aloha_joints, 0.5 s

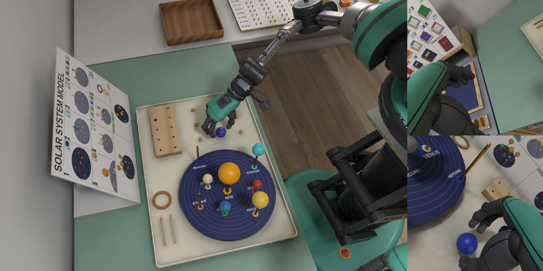R joints 17 65 -19 122 44 -63 34, 484 -279 46, 0 0 -100, 99 12 -1, 44, tips 15 17 125, 24 76 125, 6 76 125, -10 40 66, -22 39 60. L joints 71 76 -25 136 81 -99 52, 404 252 320, 0 -1 -100, -100 -1 0, 96, tips 15 12 123, 21 -106 124, 4 -106 125, -12 -107 122, -28 -104 102. Torso joints 203. Base. Camera 717 257 911, -17 -52 -84, -94 34 -2
[1.241, 1.319, -0.434, 2.372, 1.406, -1.735, 0.904, 1.00, 0.015, 0.012, 0.123, 0.021, -0.106, 0.124, 0.004, -0.106, 0.125, -0.012, -0.107, 0.122, -0.028, -0.104, 0.102, 0.300, 1.131, -0.328, 2.131, 0.762, -1.101, 0.591, 0.46, 0.015, 0.017, 0.125, 0.024, 0.076, 0.125, 0.006, 0.076, 0.125, -0.010, 0.040, 0.066, -0.022, 0.039, 0.060, 0.203, 0.000, 0.000, 0.000]

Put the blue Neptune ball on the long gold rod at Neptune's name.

[1.241, 1.319, -0.434, 2.372, 1.406, -1.735, 0.904, 1.00, 0.015, 0.012, 0.123, 0.021, -0.106, 0.124, 0.004, -0.106, 0.125, -0.012, -0.107, 0.122, -0.028, -0.104, 0.102, 0.285, 1.119, -0.340, 2.117, 0.736, -1.077, 0.591, 0.27, 0.015, 0.026, 0.125, 0.024, 0.066, 0.125, 0.006, 0.067, 0.125, -0.010, 0.041, 0.065, -0.022, 0.039, 0.060, 0.203, 0.000, 0.000, 0.000]
